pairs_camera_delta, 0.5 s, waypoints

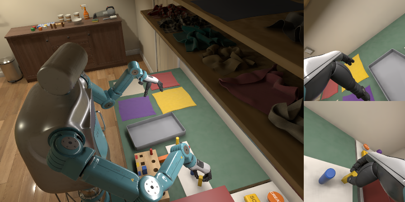R 242 379 1075, 6 79 60, 98 7 -19, 14, tips 16 32 125, 21 63 125, 4 61 126. L 10 -54 1380, 6 80 60, -89 32 -33, 96, tips 15 12 123, 21 -106 124, 4 -106 125. Base. Camera 1033, -6 -80 -60

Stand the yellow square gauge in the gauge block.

R: position x=-1 y=-14 z=-11 rotation rx=-0.1 ry=-1.2 rz=-0.9 grip=-14 thumb thumb_x=+1 thumb_y=+11 thumb_z=-4 index index_x=-1 index_y=-7 index_z=-2 middle middle_x=+0 middle_y=-4 middle_z=-2 | L: position x=+0 y=+0 z=+0
